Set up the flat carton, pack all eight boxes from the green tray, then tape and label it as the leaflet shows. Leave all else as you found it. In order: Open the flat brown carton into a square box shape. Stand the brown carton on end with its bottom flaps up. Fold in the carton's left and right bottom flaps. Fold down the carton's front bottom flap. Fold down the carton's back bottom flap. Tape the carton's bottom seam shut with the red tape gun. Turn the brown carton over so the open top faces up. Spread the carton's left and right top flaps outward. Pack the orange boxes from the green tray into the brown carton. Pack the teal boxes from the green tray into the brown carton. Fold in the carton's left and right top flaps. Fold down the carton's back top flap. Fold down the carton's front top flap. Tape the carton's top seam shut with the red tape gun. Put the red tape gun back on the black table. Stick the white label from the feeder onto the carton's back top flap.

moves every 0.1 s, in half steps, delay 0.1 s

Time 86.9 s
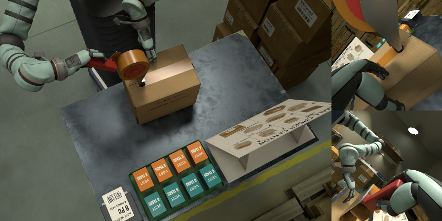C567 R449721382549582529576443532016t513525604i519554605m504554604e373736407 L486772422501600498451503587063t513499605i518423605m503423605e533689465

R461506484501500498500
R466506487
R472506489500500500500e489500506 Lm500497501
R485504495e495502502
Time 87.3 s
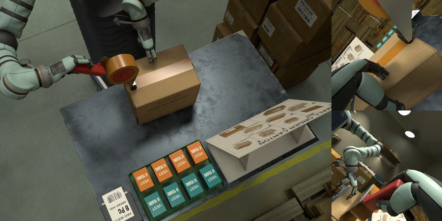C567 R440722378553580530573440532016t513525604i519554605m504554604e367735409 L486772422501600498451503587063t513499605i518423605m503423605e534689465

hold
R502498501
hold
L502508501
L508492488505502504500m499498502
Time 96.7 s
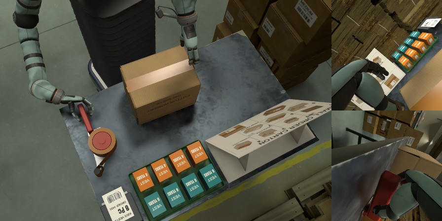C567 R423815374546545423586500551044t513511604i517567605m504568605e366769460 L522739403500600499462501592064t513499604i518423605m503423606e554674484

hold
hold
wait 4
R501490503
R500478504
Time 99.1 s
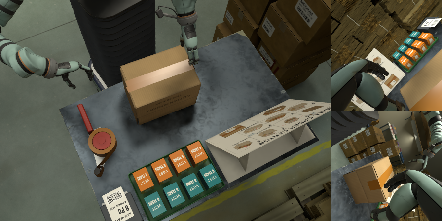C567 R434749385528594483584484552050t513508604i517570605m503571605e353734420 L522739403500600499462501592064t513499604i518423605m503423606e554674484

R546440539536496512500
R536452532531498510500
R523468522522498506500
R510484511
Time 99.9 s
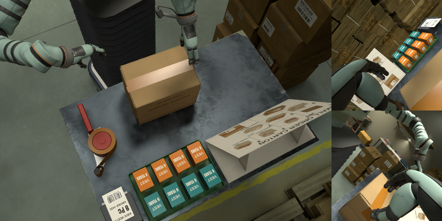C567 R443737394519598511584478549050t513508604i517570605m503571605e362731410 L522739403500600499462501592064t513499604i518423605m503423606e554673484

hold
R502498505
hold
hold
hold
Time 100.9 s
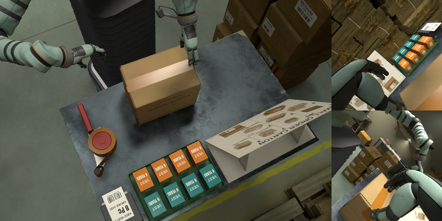C567 R443737394519598511584478549050t513508604i517570605m503571605e362731410 L521738400496600492464506593064t513499604i518423605m503423606e556676486

L494456464461518522500e528532521
L499442464452522524500e534538531
L503430470445526523500e536540536
Re500496500 L508418484440532521500e539548544
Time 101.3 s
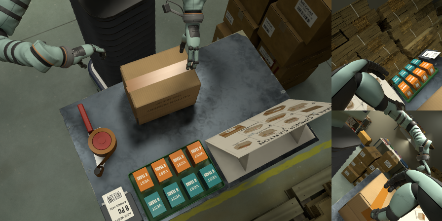C567 R443738394519598511584478549050t513508604i517570605m503571605e362731410 L519727390477590464474530592064t513499604i518423605m503423606e563683492

L514414504438538515500e539554553
L520420529439542507500e539560560
L526430554443546496500
L528450577449548486500e530554569
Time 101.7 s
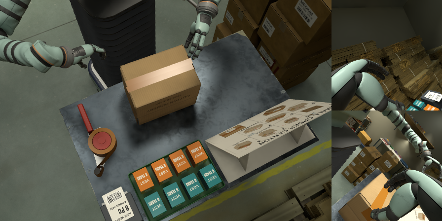C567 R443738394519598511584478549050t513508604i517570605m503571605e362731410 L522709392455565439496567574064t513499604i518423605m503423606e571694505

L531478596460550477500e525548571
L534510608473550468500e519542573
L540538613485546460500e514538575
L548560617499540455500e509530570
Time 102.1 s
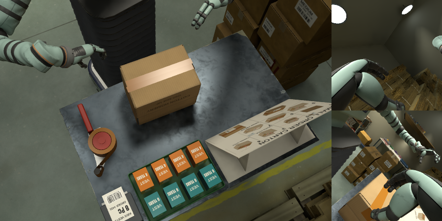C567 R443737394519598511584478549050t513508604i517570605m503571605e362731410 L528705409446558439529580552064t513499604i518423605m503423606e575701518

L554574617511536452500e506522569
L558580613524530454500e502514563
L563576608531522457500e499508555
L562566601533516462500e498504547
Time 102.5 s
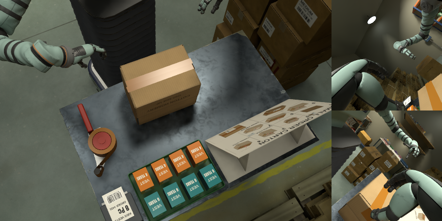C567 R444737394519598511584478549050t513508604i517570605m503571605e362730410 L541724438458582460569557544064t513499604i518423605m503423606e576706537

L558556590533512467500e498500539
L549542575530508472500e497498530
L539528560525504479500e498496519
L526516543517502486500e498498514
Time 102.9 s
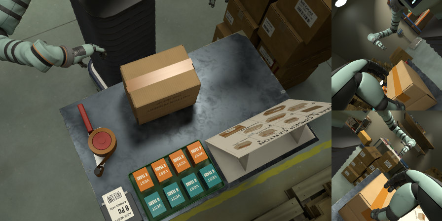C567 R444737394519598511584478549050t513508604i517570605m503571605e362731410 L554736456476596482583529548064t513499604i518423605m503423606e575706545

L513508524510500493500e499500506
hold
L499498502
hold
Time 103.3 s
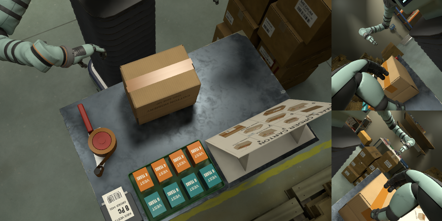C567 R444737394519598511584478549050t513508604i517570605m503571605e362731410 L557738461481597489584523550064t513499604i518423605m503423606e575706546

hold
hold
hold
L497496503
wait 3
B506500494
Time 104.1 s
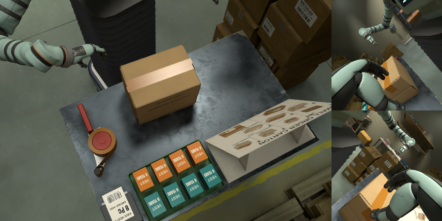C567 R444737394519598511584478549050t513508604i517570605m503571605e362731410 L557737461481597489584522550064t513499604i518423605m503423606e575706546

B519499482
B533498469
B540497462
B540497462
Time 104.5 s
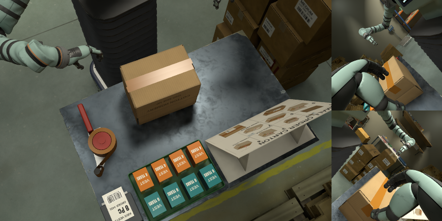C567 R441736390520598509587478545050t513508604i517570605m503571605e361731408 L557737451481597489586522545064t513499604i518423605m503423606e581706533

B531498471
B516499485
hold
hold
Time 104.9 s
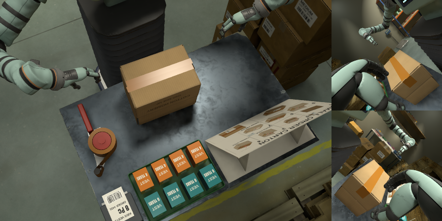C567 R440739374520598509590478537050t513508604i517570605m503571605e359731405 L561739424479597493590523538064t513499604i518423605m503423606e589705510

hold
hold
hold
hold
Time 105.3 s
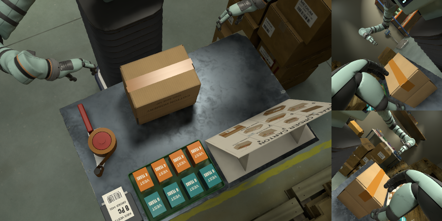C567 R437737380521598507590478537050t513508604i517570605m503571605e359731405 L558737430480597491590522538064t513499604i518423605m503423606e589706510

hold
hold
hold
L497496507
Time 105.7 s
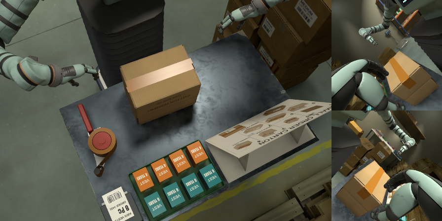C567 R438738377520598508590478537050t513508604i517570605m503571605e359731404 L560738427479597492590522538064t513499604i518423605m503423606e589705510

R500504500 L500504500
R503516495e493498497 L502516496e502514496
R502526496e486504496 L502526496e503524497
R499536502e486518496 L500536500e503536499
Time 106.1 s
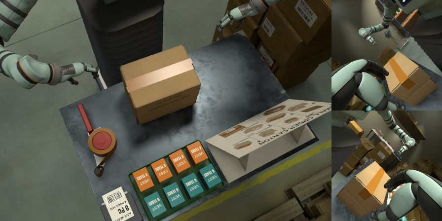C567 R438740377520598508590478537050t513508604i517570605m503571605e358731404 L559740428479597491590522538064t513499604i518423605m503423606e589708510

R498542504500500500500e487524499 L498542504500500500500e504540500
R498548504e489526499 L497548505e503542499
R498542504e492526498 L498542504e503538497
R499536502e493526497 L499536502e503536497
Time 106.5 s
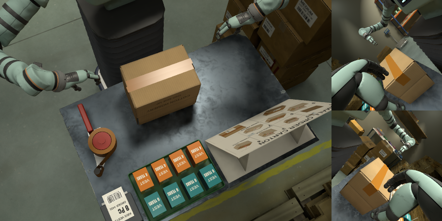C567 R438751377520598508590478537050t513508604i517570605m503571605e355737404 L559751428479597492590522538064t513499604i518423605m503423606e590717510

R499536502e495528496 L500536500e504538495
R499534502e495528496 L500534500e503536497
R499536502e495526496 L499536502e505536498
R499538502e495528496 L498538504e505538498
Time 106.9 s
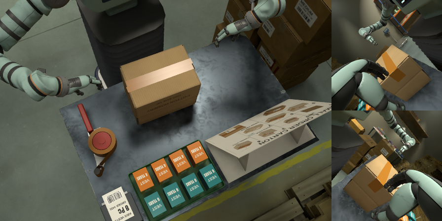C567 R438758377520598508590478537050t513508604i517570605m503571605e354741404 L560759427479597492590522538064t513499604i518423605m503423606e591723510

R499538502e495528496 L498538504502500501500e505538498
R499534502e495528496 L499534502e506536496
R499536502e495528496 L499536502e505536498
R499538502e495526496 L499538502e505536498
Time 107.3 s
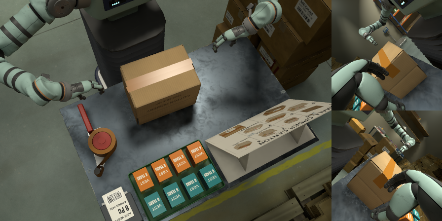C567 R438769377520598508590478537050t513508604i517570605m503571605e352749403 L559769428479597492590522538064t513499604i518423605m503423606e592733510

R497536503e495524496 L499536502e505536498
R498536504e495526496 L498536504e505536498
R498534504e495522496 L498534504e504534500
R498528504e495516496 L499526502498500499500e504528500
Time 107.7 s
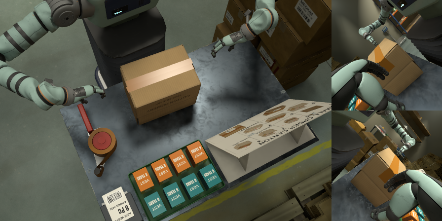C567 R438778377520598508590478537050t513508604i517570605m503571605e351754403 L559778428479597493590522538064t513499604i518423605m503423606e593741510

R498516504e495510496 L498516504e504522500
R498504504e496496498
Re497492501
L498496504
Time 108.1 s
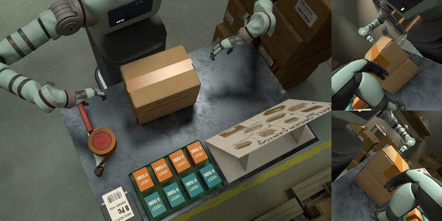C567 R438780377520598508590478537050t513508604i517570605m503571605e350754402 L559780428480598492590522538064t513499604i518423605m503423606e594742510

hold
hold
hold
Lt508495501i500494499m500498500
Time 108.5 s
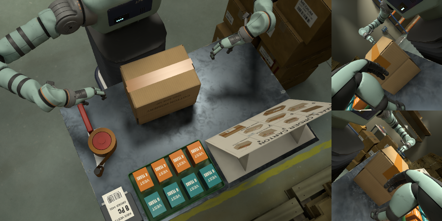C567 R438781377520598508590478537050t513508604i517570605m503571605e350754402 L559781428479597492590522538064t513499604i518423605m503423606e594743510

Lt533476498i501485496m500490499
Lt547454485i503468486m500470496
Lt538437469i504464478m500461489
Lt505434460i503474482m500461481
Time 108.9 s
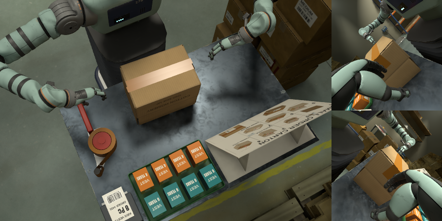C567 R438781377520598508590478537050t513508604i517570605m503571605e350754402 L559781428479597492590522538057t553471599i519400598m503403605e594743510

Lt488454471i502488489
Li501495495
Lt491492495m501496496
Lt494497499
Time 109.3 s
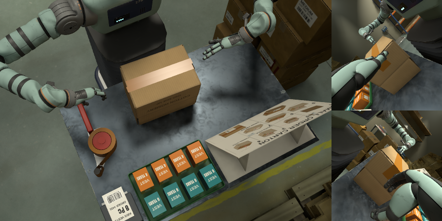C567 R438781377520598508590478537050t513508604i517570605m503571605e350754402 L559781428479597492590522538027t552416564i522381583m503373588e594743510

Rt508505501i501506500m500502500
Rt532522497i502517498m500514502 Lt498499500
Rt545542484i503535488m500536496 Lt500499499
Rt537557469i504541479m500544489 Lm500500499
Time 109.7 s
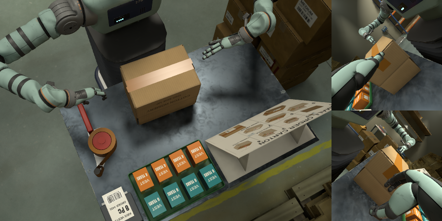C567 R438781377520598508590478537050t532518605i519582605m503579607e350754402 L559781428479597492590522538025t547413563i522380582m504371586e594743510

Rt507561461i503529482m500541481
Rt490543471i502513490m500521487 Lt501500500m499500500
Rt486522485i501507493m500509493
Rt491507497m500506494 Lt499500500
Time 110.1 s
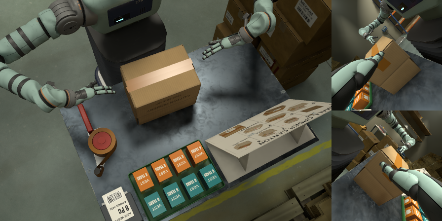C567 R438781377520598508590478537028t558579566i522616586m503623591e350754402 L559781428479597492590522538025t547413562i522380582m504371585e594743510

Rt494503500 L499500502t498499500
R505522504502500492500 L492522498497500507500t497499500
R514552508505500485500t498501499 L482552496493500515500t496498500
R519576511507500479500t499501499 L473576492491500520500t499500500m501500500
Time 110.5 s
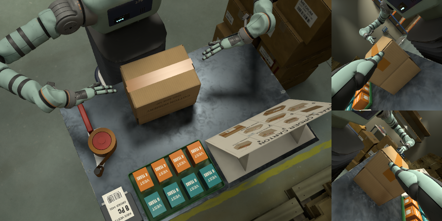C567 R439785378524597510589474537025t547587564i522620582m503629586e350760403 L558785427476596490589526538024t546412562i522380582m503371586e594747510

R523588513509498476500 L470588488489500524500t501501500
R523574513507498479500 L469574490491500520500t499500500
R523550513507500485500 L473552492493500515500t499500500
R521526512504500491500 L477526494496500509500t501500500
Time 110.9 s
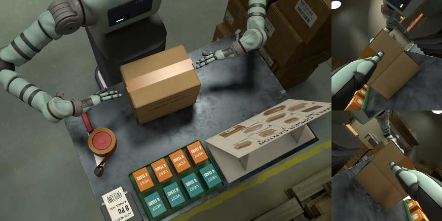C567 R445802380539591516584458535025t547587563i522620582m503629586e352775407 L551802425461591484584542535025t546413562i522380582m504371586e593761508

R519510511501500494500t501500500 L478510494497500505500t501500500
R516502509500500496500 L480502495t502501500
R515500507 L485500495497500501500
R509500504501500498500t498501500 L493500497
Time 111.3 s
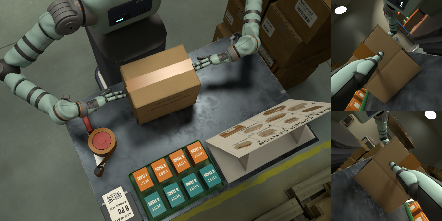C567 R449804382543589517582454535025t548587563i522620582m503629586e354778407 L547805423457589483582546534025t546413562i522380582m504371586e592764507

Rt497501500 L492500498500500500500m499499499
Rm501501498
Rt499500500 Lm498499498
R503498503t501500500 Lt500499500m497496495
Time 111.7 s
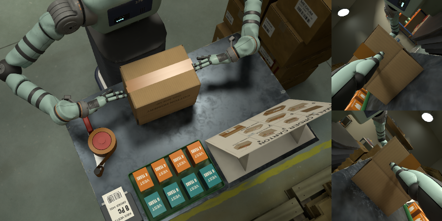C567 R450804382545587518581451534023t545588563i522620582m503628587e354780407 L547804422455587481581549534024t547413562i522380582m505373588e592766507

R506482501494498499500 L493482497495502497500
R510460498485496489500m501501499 L493460490483504499500m497497496
R514452493476494480500t501500500 L493452486470506497500
R518458490468492479500m502504496 L495458482461508493500
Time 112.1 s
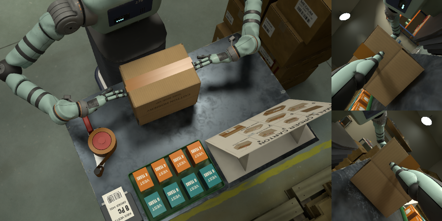C567 R451799381552585513576448538022t546587563i522620582m503624590e355781408 L547799421454585473580553527024t547413562i522380582m504372587e592766508

R519468487462492478500m502505495e515522496 L497468479457508489500
R518476484460492477500t501500500m502507493 L498478475456506486500m498498497
R517480482459494479500 L498482471457506484500
R514482478456494480500m501507492 L497482468457504484500
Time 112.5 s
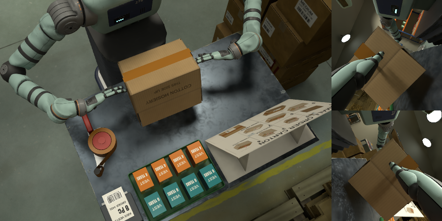C567 R454793376568573495563446556023t548587563i522620582m505626589e357786409 L547793415455573449584554505025t547413562i522380582m504370584e590771508

R514482474456496482500m500507492 L494482464457502483500m498499499
R512482470457498483500 L495482463456502480500
R511482467457500484500t499500500m498502497 L494482460456502480500
R509482467455500484500m498499502 L497482459456502482500
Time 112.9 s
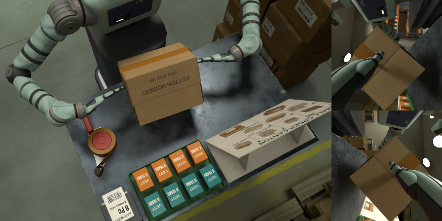C567 R457789370579558480552454571028t548587563i522620582m506635578e360789409 L548789408459558430588546486026t547413562i522380582m503369582e589776505

R508484468456502482500 L496482461456500482500
R507484470456504482500m498498503 L497482463455498484500m498501501
R506484472456504482500m497495507 L496484465455498484500m498501502
R504484473456504482500m497494508e522524501 L494484469457498484500m499502503
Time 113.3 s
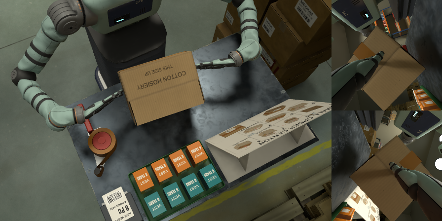C567 R458785361588532465544473586028t547587562i522620582m505636576e365794408 L548785398462532413591527469026t547413562i522380582m503368582e586784498

R503486475456504482500m498495507 L494484469457498484500
R505486476456506482500m499496506 L494484469455496484500m499504506
R504484478457506483500m500495506 L494486471455496484500m498505506
R502486481457506484500m500494508 L493486477456496482500m498505507
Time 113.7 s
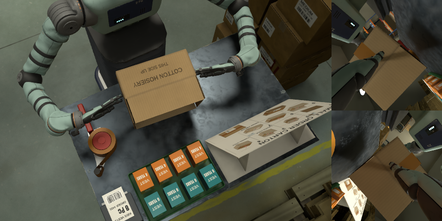C567 R459782356591508459541492591028t547587562i522620582m502634578e368798408 L548782392462509408592508463026t547413562i522380582m504368582e583788494

R501486487454506485500m500492510 L491486481456496480500m498504505
R502486492454506485500m501493509 L490486484456496480500m498504505
R502488492453506487500m501491510 L489486486456496480500m498504504
R502488490453506487500m501491509 L489486486456494480500m498505505
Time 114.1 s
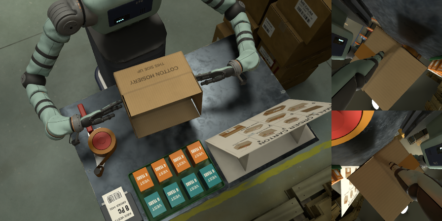C567 R458778352591480462541521589026t547587562i522620582m503630584e371800407 L547778387459481411590479463026t547413562i522380582m504369584e580792489

R503488493456506486500m501492508 L489488486456494480500m497505506
R502490496456506486500 L486490487458496481500m497506506
R504492502455504488500m501495504 L484492491459498479500
R505496504454502490500m501497503 L481494493460498477500m498508508
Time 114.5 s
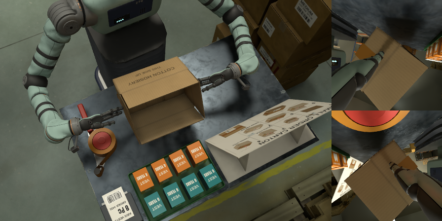C567 R457776351588463472543543580022t547587562i522620582m503624591e373800406 L545776385454463419585457470026t547413562i522380582m504369583e578793486

R504498506453502492500 L478496494459500479500
R505498509453500492500m500501500e510508502 L478498496459500479500
R504498511454500490500m499502499e513510501 L478498496459500479500
R506498511454500490500m498503498 L477498498459502479500
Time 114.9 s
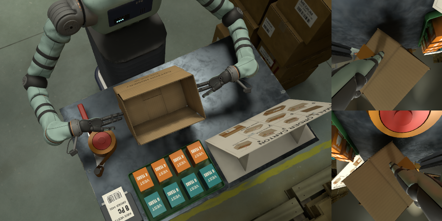C567 R456776352587451493543568559022t547587562i522620582m505624591e373799405 L542776385440451437571432485025t547413562i522380582m503370584e577793482

R506504511455496493500 L476502500460504477500m499507508
R507508514457494493500m498498502 L475508502461506475500m499508508
R505512518457492493500m498496505 L474514504463508476500m499507507
R506516520458492496500m498498502 L475516506464508477500
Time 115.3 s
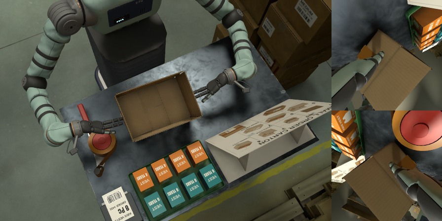C567 R457778355585449512543582538025t547587562i522620582m505630585e373798404 L538778386428449453557418501025t547413562i522380582m503371586e577793480

R507518519466494498500m498495505 L475516506473508481500m500507507
R509516515476494500500m498498501 L479516503483506485500
R508514510487496500500m499495505 L484514501489502491500
R507510508494500499500m500499500 L488510501495500497500m500506507
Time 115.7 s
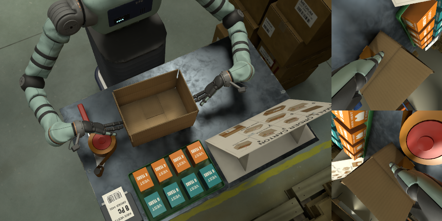C567 R457783358585457531540590517025t547587562i522620582m502629586e371796403 L534783387416456467541410514024t547413562i522380582m503372586e578792479

R506504505m501499500 L493504501
Rm502500498 Lm500505506
Rm502501497 Lm500505505
Rm502501496 Lm500503503
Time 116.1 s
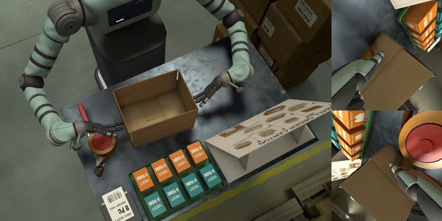C567 R457785359585460533538591514024t547587562i522620582m502626589e371796403 L533785387415459468538409515024t547413562i522380582m503373588e578791479

R505496504m503501496 Lm500502502
R497484503498502499500m503501495 L500484504500500500500m501503502
R485468500494502504500m503502496 L510468511499498493500e510488502
R479448502486502511500m501502499 L513446515498498481500m500501500
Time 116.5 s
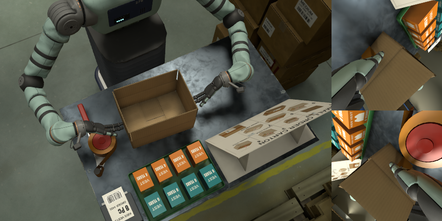C567 R457784359586461533537592514024t547587562i522620582m504627585e370795403 L533784387414460468537408514023t547413562i522380582m503374589e579791479

R483430508477504520500m499503499 L508430517496496470500m500496496
R494416517470506526500e477442474 L494418517493494462500
R504410524467506529500m499499503e482434467 L482410516491494456500
R512412526464506530500 L474410512492494455500m500498498
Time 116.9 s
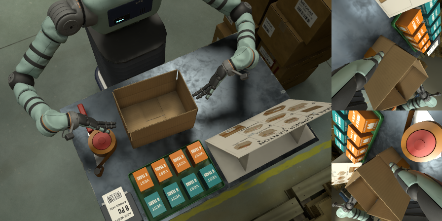C567 R455769361592483535520598494026t547587562i522620582m504631583e363781397 L534769390408483465511402518024t547413562i522380582m504372587e587775480

R519416526466506531500 L470416508496494456500m500499499
R530426525472506533500 L461426500500494456500
R544438525477508536500 L453440492507492457500
R554454522482510538500 L447454482512490459500
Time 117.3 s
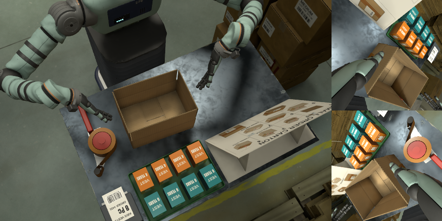C567 R461753366594515531495595470025t547587562i522620582m504629586e365759386 L526753391409514461477405519025t547413562i522380582m504371586e590754470

R561466521486510540500e569416437 L440466477516490461500
R555474519489510534500 L445474477514490465500
R545480516492508527500 L457478483511492472500
R527486513495504515500 L475484493505494485500
